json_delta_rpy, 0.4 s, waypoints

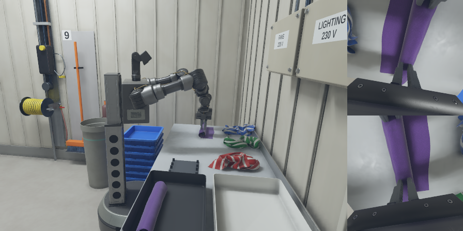R 534 -96 55, 0 0 -100, 96 -29 0, 13. L 581 35 55, 0 0 -100, -96 29 0, 13. Base. Camera 72 -1623 558, 15 96 -25, 99 -15 1

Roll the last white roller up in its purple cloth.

{"right": {"position": {"x": 18.6, "y": -5.6, "z": -3.1}}, "left": {"position": {"x": 19.1, "y": -5.8, "z": -3.7}, "rotation": {"roll": 0.1, "pitch": -0.1, "yaw": 0.0}, "grip": 0.11}}
